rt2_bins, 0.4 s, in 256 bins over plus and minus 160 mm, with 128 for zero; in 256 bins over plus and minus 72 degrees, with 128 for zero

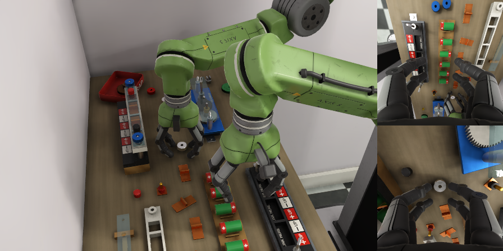R 510 -84 21, 0 0 -100, -97 26 0, 32, tips 18 -24 147, 18 24 147, -18 24 147, -18 -24 147. L 426 166 150, 0 0 -100, 100 0 0, 55, tips 18 36 146, 18 -36 146, -18 -36 147, -18 36 146. Base. Camera 587 585 683, -11 -74 -66, -98 17 -3

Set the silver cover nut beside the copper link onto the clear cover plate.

0 128 128 126 128 128 128 194 128 130 128 128 125 128 128 125 128 128 131 128 128 128 128 128 128 128 142 128 128 128 128 128 128 128 128 128 128 128 128 128 128 128
